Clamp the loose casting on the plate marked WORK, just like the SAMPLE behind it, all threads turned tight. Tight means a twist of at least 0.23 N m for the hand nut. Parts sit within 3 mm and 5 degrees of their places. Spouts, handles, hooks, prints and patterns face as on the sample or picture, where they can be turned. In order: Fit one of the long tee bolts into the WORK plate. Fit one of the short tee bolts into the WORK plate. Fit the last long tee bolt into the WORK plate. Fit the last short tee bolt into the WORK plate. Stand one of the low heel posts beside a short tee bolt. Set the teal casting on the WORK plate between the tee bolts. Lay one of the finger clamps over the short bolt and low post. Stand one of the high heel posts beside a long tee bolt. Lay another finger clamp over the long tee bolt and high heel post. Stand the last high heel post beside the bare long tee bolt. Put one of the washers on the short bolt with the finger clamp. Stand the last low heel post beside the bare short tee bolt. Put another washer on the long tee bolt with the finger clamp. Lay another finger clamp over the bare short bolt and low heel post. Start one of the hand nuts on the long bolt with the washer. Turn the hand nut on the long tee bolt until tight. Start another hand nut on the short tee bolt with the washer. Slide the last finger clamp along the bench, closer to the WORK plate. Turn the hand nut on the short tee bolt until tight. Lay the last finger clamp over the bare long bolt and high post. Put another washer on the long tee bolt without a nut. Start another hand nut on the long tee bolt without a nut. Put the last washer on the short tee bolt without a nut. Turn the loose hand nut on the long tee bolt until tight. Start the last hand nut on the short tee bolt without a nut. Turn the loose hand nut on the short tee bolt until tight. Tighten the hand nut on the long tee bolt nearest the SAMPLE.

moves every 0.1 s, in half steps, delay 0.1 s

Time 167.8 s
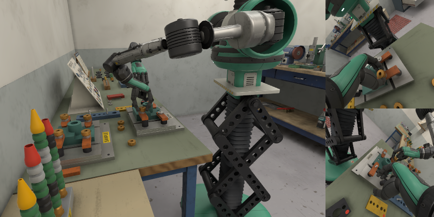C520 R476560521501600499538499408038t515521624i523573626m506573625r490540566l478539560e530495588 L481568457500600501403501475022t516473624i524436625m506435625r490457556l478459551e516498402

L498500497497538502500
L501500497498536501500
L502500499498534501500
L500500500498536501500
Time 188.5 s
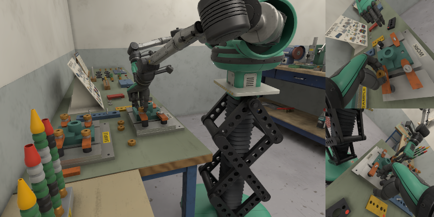C520 R477561521501600499538499408038t515521624i523573626m506573625r490540566l478539560e530496588 L481569457501600499549499413019t520471624i524438625m504437624r490457556l478458551e534487372

L499500503500508500500t493468486
L497500499500508500500
L497498499500512500500t494469486i498512495
L496500500500518500500
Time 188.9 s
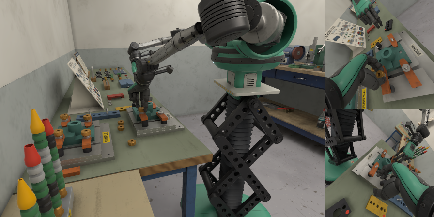C520 R477560521501600499538499408038t515521624i523573626m506573625r490540566l478539560e530496588 L481569457501600499543499410017t518470623i523440624m504436624r490457556l478458551e534488372

L496500500500518500500
L494498499501514502500t493469486i498511496
hold
Lt491469486m501516493
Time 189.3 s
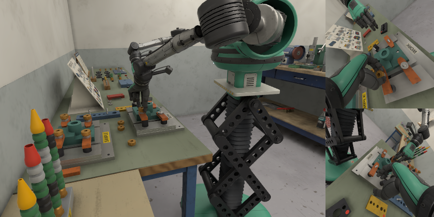C520 R477560521501600499538499408038t515521624i523573626m506573625r490540566l478539560e530496588 L481569457501600499534499406017t519470623i523441624m504436624r490457556l478458551e534490372

L493498500500502500500
hold
Li499507497
L497502499500500500500
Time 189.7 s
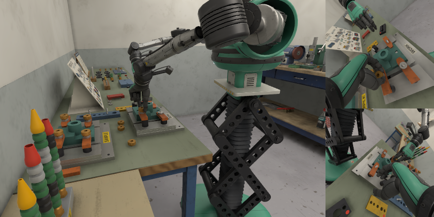C520 R477560521501600499538499408038t515521624i523573626m506573625r490540566l478539560e530496588 L482569457502600500532499405015t516470623i523444623m505435625r490457556l478458551e534490372

hold
Lt494470487i500504499m501518492
L493500500
Lt496475490i500502499m500516493
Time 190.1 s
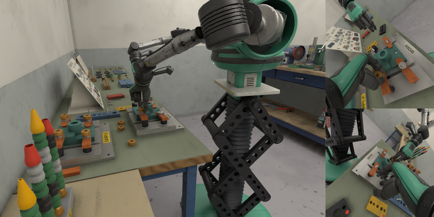C520 R477560521501600499538499408038t515521624i523573626m506573625r490540566l478539560e530496588 L483569457502600500532499405014t514469623i523446622m506434625r490457556l478458551e534490372

Lt498489497i499500500m499507498
Lt501501500i500498500m498500500
Lt501502500i500497500m499499500
Lt500501500i500497500m499498500
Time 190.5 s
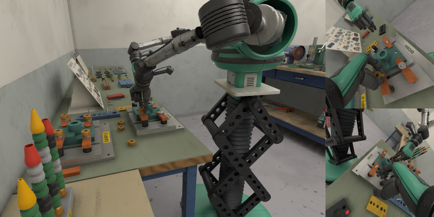C520 R477560521501600499538499408038t515521624i523573626m506573625r490540566l478539560e530496588 L483569457502600500532499405017t515471623i523445622m506433625r490457556l478458551e534490372

Lt499501500i500497501m499498500
Lt499503500i500495501m499496500
Lt499504500i500489502m500497500r500502504l500500503
Lt499505500i501487502m501499500r500501504l501502505
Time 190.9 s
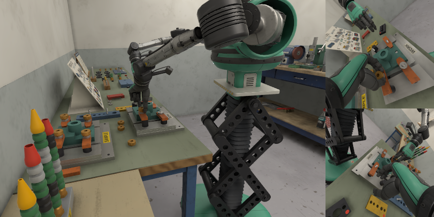C520 R477561521501600499538499408038t515521624i523573626m506573625r490540566l478539560e530496588 L482569457502600500532499405023t515474624i523441623m505431625r490457556l478458551e534490372

Lt499503501i501491502m501500500r500503504l501504504
Lt500501501i501497501r500501505l501502504
L502500499498490501500r500501505l500501504
L501498497498476501500r500499503
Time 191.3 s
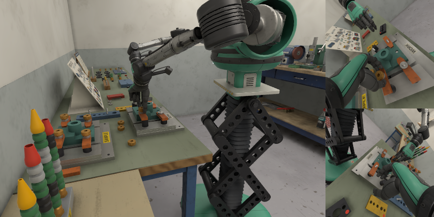C520 R476561521501600499538499408038t515521624i523573626m506573625r490540566l478539560e530496588 L482569457502600500533499406034t515478624i524429626m506429625r490460563l479461557e534490372

L499498498500460500500r500500502
L499500498500448500500e509500492
L500500500500440500500
L499498498500436500500
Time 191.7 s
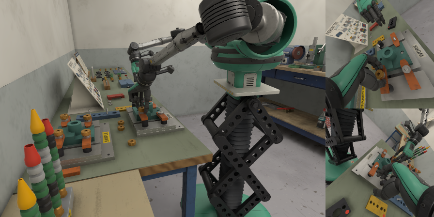C520 R476560521501600499538499408038t515521624i523573626m506573625r490540566l478539560e530495588 L482569457502600499561498421033t515478625i524429626m506429625r490460566l478461559e536489370

L497498499499444503500
L497498499499456503500t500498500i500502500
L498498501501472502500t500494500i500506500
L498498501500486500500
